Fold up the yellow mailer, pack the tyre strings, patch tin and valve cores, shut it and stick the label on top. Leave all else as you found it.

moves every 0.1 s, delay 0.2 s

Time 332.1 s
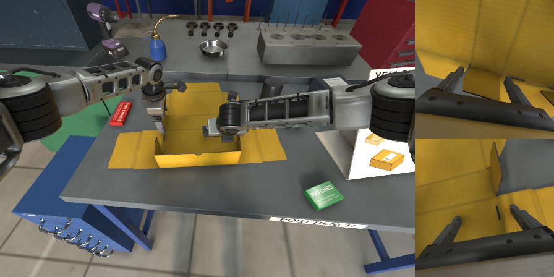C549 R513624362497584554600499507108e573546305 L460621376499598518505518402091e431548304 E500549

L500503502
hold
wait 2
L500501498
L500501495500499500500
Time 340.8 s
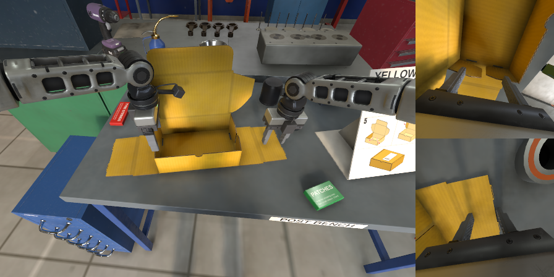C549 R555625354492600500599508511051e593543297 L462608343500600500512500401082e408538298 E500549

R497491501
R496488501
R494484501499500502500
R491482500499500504500
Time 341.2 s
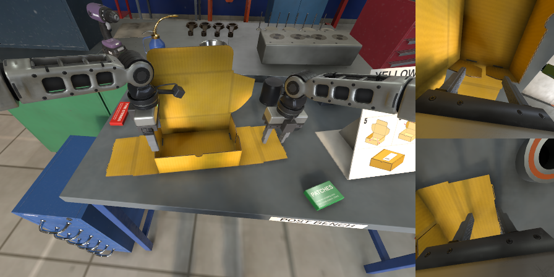C549 R554623354492600500599508511051e594542297 L462608343500600500512500401082e408538298 E500549

R488480500499500506500
R488481500499499509500
R502490501499499513500
R518502503498500517500
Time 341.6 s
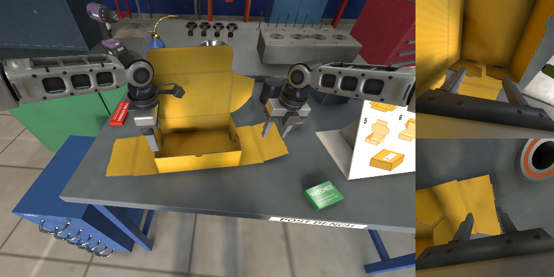C549 R553616353489599499599511511051e595539296 L462608343500600500512500401082e408538298 E500549

R518520504498500518500
R506531503498500516500
R492522500498500509500
R485505500e496501501
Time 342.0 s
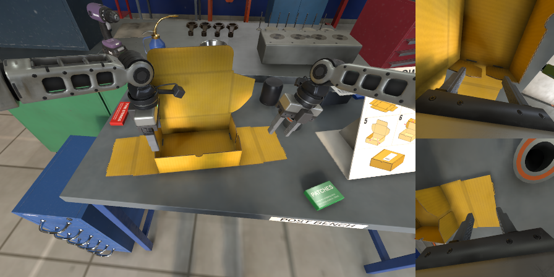C549 R557616354467594497594533511050e601543292 L462608343500600500512500401082e408538298 E500549

R485490500e500492501
R489483500500500500500e503489500
R490480500
R489482499
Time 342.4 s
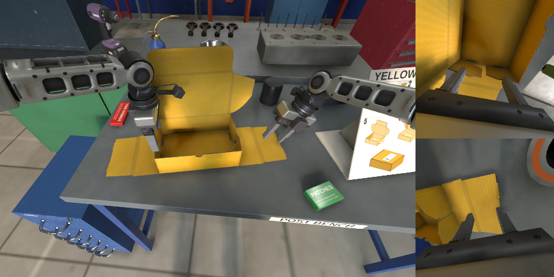C549 R552620353460591495591541511050e599547293 L463608343500600500512500401082e408538298 E500549

R492490500
hold
R499501502
hold
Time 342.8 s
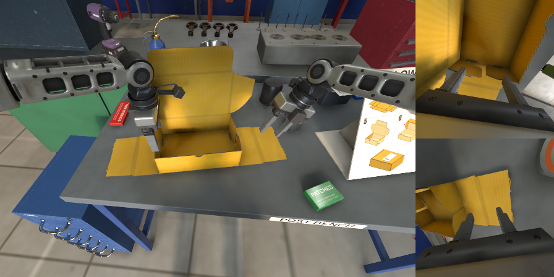C549 R549613353460591496591541511050e600543293 L463608343500600500512500401082e408538298 E500549

R501502501500500499500
R506506502501500494500
R512511503501500489500
R515514503501500484500
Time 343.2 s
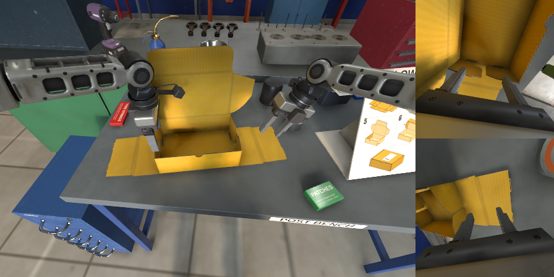C549 R549613353461592496591539511050e600543293 L463608343500600500512500401082e408538298 E500549

R517517502502500482500
R513521502502500484500
R508523502501500487500
R502519502500500492500
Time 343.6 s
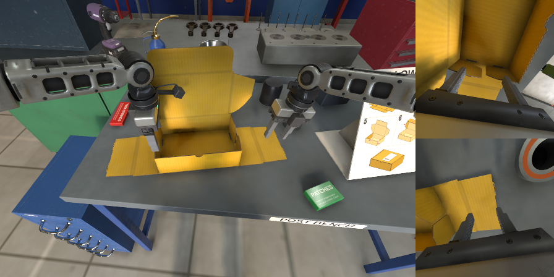C549 R556619353483599499598517512050e598542294 L463608343500600500512500401082e408538298 E500549

R498512501
R494507500e496499502
R491503500
R491502500
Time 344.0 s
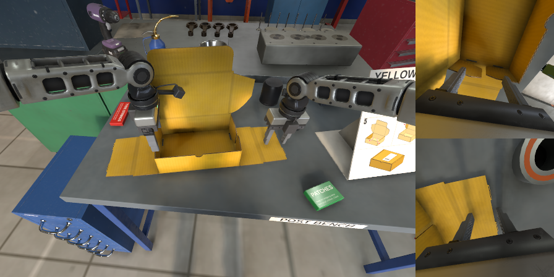C549 R556626354492600499599508512050e594544297 L463608343500600500512500401082e408538298 E500549

hold
hold
R496502501
R495501501
R495499501
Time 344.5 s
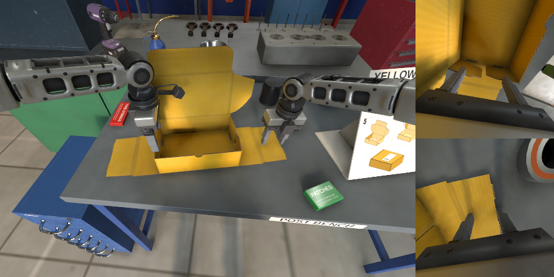C549 R554626353493600499599507511051e593543298 L462608343500600500512500401082e408538298 E500549

R495496501
R495491500
R494487500
R491484500500500503500
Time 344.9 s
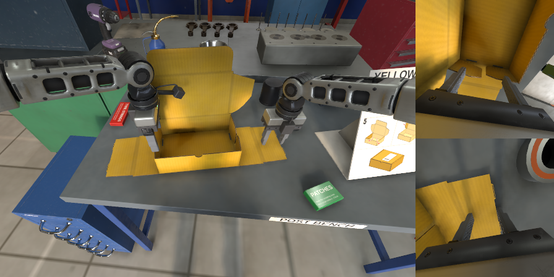C549 R554625353493600499599507511051e593543298 L462608343500600500512500401082e408538298 E500549

R489481500499500505500
R485479500499499508500
R486481500499499510500
R502490501498500514500
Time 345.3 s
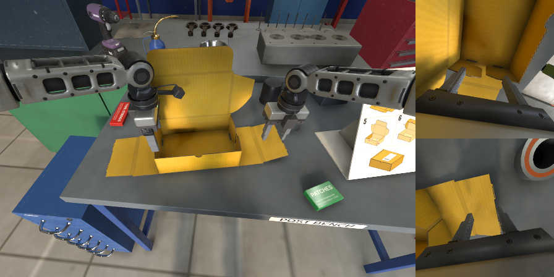C549 R553618353491600499599509511052e595540297 L462608343500600500512500401082e408538298 E500549

R518502503498500517500
R518520503498500518500
R506531503498500516500
R492522501499500510500e495516501
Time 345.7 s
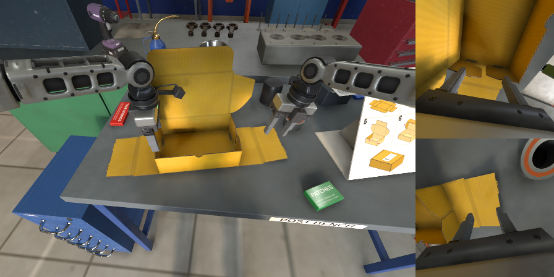C549 R555614353474596497596526511050e600541293 L463608343500600500512500401082e408538298 E500549

R485505500e497501503
R485490499
R484482499
R480479499
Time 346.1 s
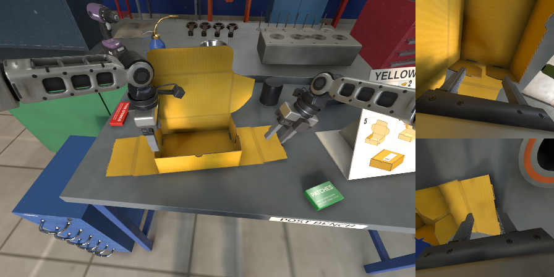C549 R555622353460592496591540510052e600547292 L462608343500600500512500401082e408538298 E500549

R478481499
R483490498499499502500
hold
hold
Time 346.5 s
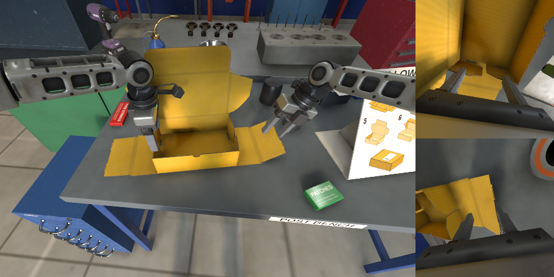C549 R550613353461592496591539510052e601543293 L462608343500600500512500401082e408538298 E500549

hold
R491499499
R489495499499500502500
R487493498
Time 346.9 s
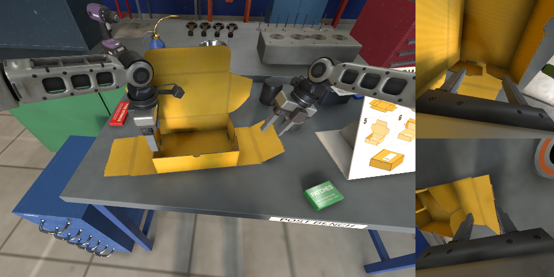C549 R550612353461592496591539511052e600542293 L462608343500600500512500401082e408538298 E500549

R489493499
R502494500
R517497502
R525509503
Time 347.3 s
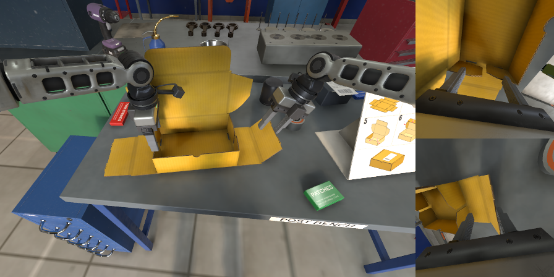C549 R547608353460592496591540511051e601541293 L462608343500600500512500401082e408538298 E500549

R522522503
R512533503
R503536502e492513503
R499524501
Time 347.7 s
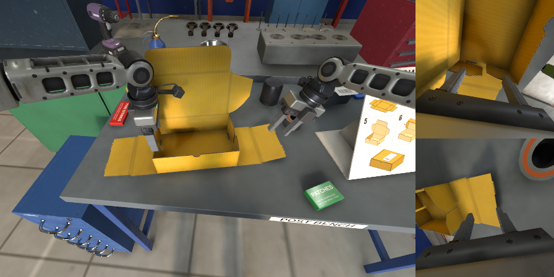C549 R556613353459591496591541510050e603543291 L462608343500600500512500401082e408538298 E500549

R499509501
hold
hold
R497502502
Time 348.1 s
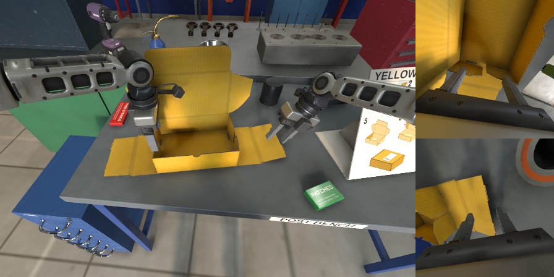C549 R556621353459591495591541510050e600547292 L462608343500600500512500401082e408538298 E500549

R493504502
R489504501
R489501500
R491495500
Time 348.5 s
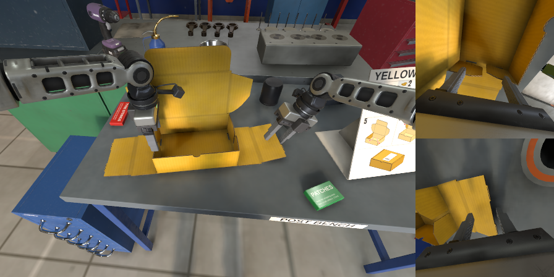C549 R554622353459591496591541510050e600547292 L462608343500600500512500401082e408538298 E500549

R494490501
R493487501
R492486501
R491487500
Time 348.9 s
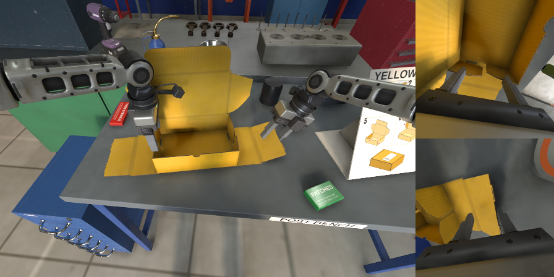C549 R551619353460591496591540510050e599546293 L462608343500600500512500401082e408538298 E500549

R491489500
R492492500
R494495501
R496498501
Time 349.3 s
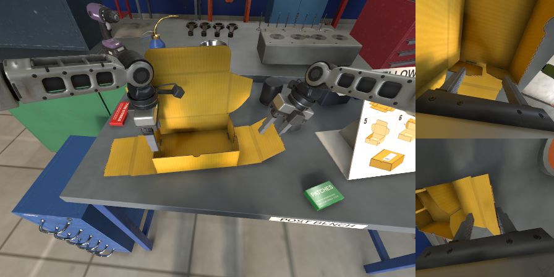C549 R548614353460591496591541510050e600544293 L462608343500600500512500401082e408538298 E500549

hold
hold
hold
R499502501500500500460
R499502501500500500460
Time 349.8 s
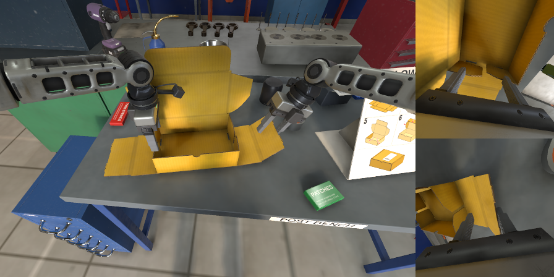C549 R547612352460591496591541510050e600543293 L462608343500600500512500401082e408538298 E500549

R499502501500500500461
hold
hold
hold
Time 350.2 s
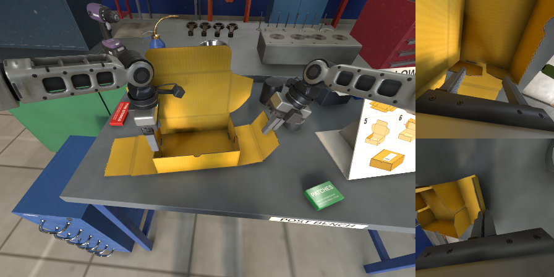C549 R546612352459591496590541511002e600543293 L463608343500600500512500401082e408538298 E500549

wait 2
R503500502
R503497502
R500492502500500497500
R497487501500500494500
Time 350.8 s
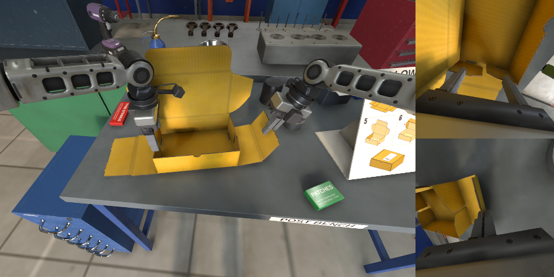C549 R546612352458591496590542511002e600543293 L462608343500600500512500401082e408538298 E500549

R491482501501500490500
R485478500501500486500e488476511
R477477499501500484500e481474514
R472478499501500483500e473476518
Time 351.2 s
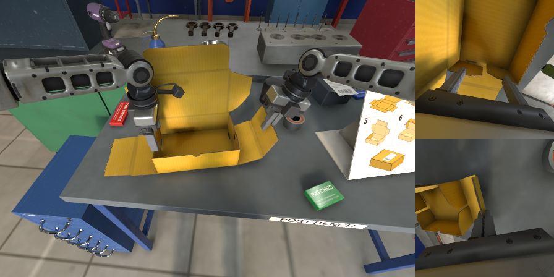C549 R543606352468595497594532511002e599539294 L462608343500600500512500401083e408538298 E500549

R469481498501500483500e466478518
R467485498501500483500
R469490498501500483500
R473494499501500485500
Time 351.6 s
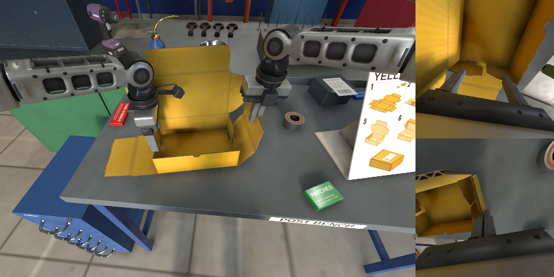C549 R531597351493600500599507511002e588529301 L462608343500600500512500401082e408538298 E500549

R485498500500500494500
R503501502499500507500
R519505504498500516500
R527509505498500519500
